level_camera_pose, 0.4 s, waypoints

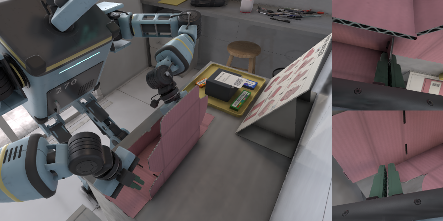R -101 559 318, 41 90 16, 52 -37 77, 5. L 63 572 541, 49 79 -38, 60 1 80, 3. Base. Camera 1372, -3 67 74, 100 4 0
R475640330541590516552463577005 L516643385549579462560501580003 B500500500

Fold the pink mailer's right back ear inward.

R483641318558573537539436566000 L516645385548579462560501580005
